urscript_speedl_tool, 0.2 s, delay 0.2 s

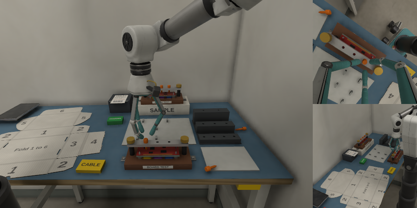R -50 326 498, -1 100 0, -100 -1 -4, 27, tips 0 -20 199, 17 10 199, -17 10 199. Base. Camera 435, -2 41 91, 100 4 0

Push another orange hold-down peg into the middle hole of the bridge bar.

speedl(in_tool([0.005, -0.019, -0.006, -0.01, 0.01, 0.07]), a=5)
rq_move(214)
set_thumb([0.000, 0.000, 0.000])
set_index([0.000, 0.000, 0.000])
set_middle([0.000, 0.000, 0.000])
set_base([0.000, 0.000, 0.00])
